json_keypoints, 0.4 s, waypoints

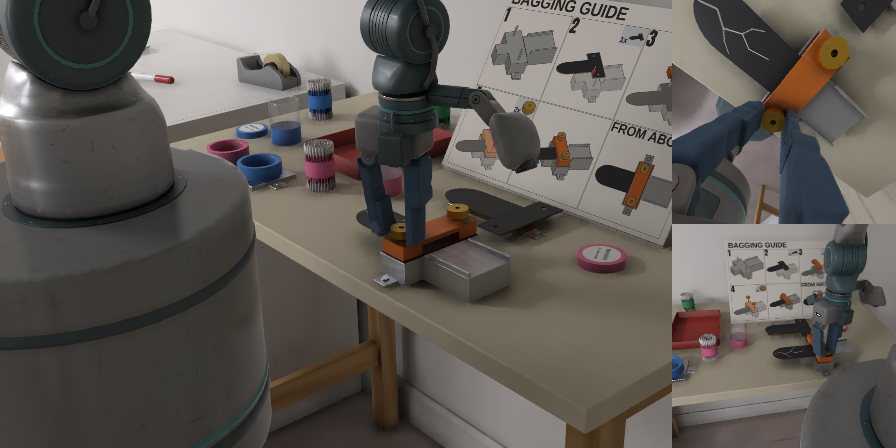R 387 -87 63, 0 0 -100, 24 -97 0, 26. Camera -359 -749 514, 63 67 -40, 71 -70 -6
{"arm": {"points": [387.0, -86.4, 182.6, 381.7, -64.6, 62.5, 392.9, -109.2, 62.7]}}

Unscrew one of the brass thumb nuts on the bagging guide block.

{"arm": {"points": [396.0, -78.4, 183.4, 380.2, -71.6, 63.4, 412.1, -86.2, 63.5]}}
